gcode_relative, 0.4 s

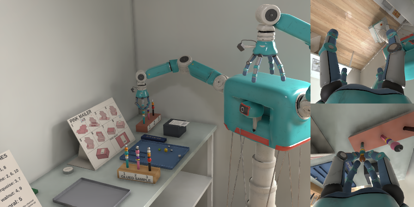R 291 -755 977, -1 0 -100, -85 52 1, 18, tips 0 -16 122, 15 0 123, 0 15 123, -15 0 122. L 401 290 1399, 1 0 -100, 25 -97 1, 126, tips 0 73 123, 73 0 123, 0 -73 123, -73 0 123. Base. Camera 1399 1105 1713, -52 -80 -31, -83 55 -4

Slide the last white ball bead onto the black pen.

T1 G91 G1 X0.2 Y0.2 Z9.1 A0.0 B0.0 C0.0 S21.0
T1 M100 (thumb) 0.0 -1.1 0.3
